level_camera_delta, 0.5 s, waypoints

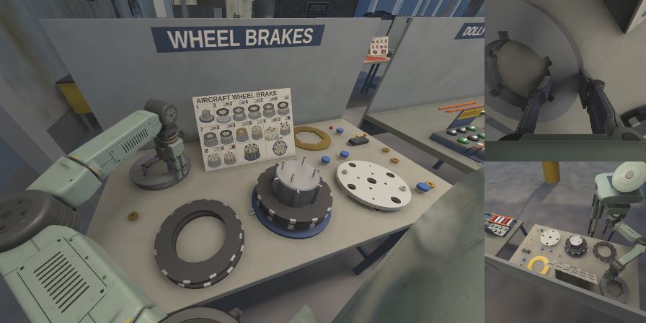R -265 467 505, -9 100 5, 88 10 -46, 46. Base. Head -34 40. Camera 507, 0 64 77, 100 0 0

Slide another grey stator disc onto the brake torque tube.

R487421504483501468489 E500500
